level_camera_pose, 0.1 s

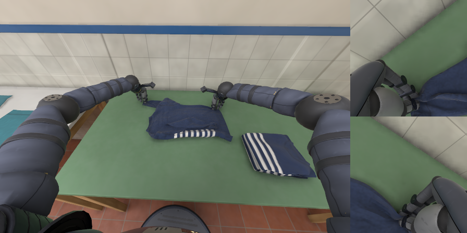R 249 503 573, -1 100 -3, 26 3 97, 0, tips 15 40 125, 22 51 126, 6 49 126, -13 47 122, -28 49 109. L -208 502 640, 0 100 -3, 1 -3 -100, 0, tips 18 -40 126, 24 -53 126, 8 -50 127, -13 -47 121, -27 -49 109. Head 7 46. Camera 520, 0 72 70, 100 0 0
R562626393499600497526503597000t500500500i500500500m500500500r500500500l500500500 L448625410500600497501497400000t500500500i500500500m500500500r500500500l500500500 E500500

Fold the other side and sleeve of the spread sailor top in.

R562625393499600497526504597001t504535482i496480491m499489493r500501500l500501500 L448624411500600499498499400000t501464481i496519491m496512493l500499500
